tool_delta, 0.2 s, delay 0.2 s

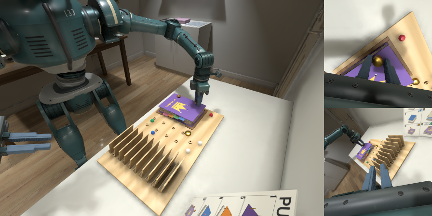R -285 286 231, 82 42 39, 21 41 -89, 12. L 165 455 604, 0 100 0, 6 0 -100, 30. Base. Camera 522, -2 63 77, 100 2 0

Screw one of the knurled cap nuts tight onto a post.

R500500500 L500500500500500500470 B500500500
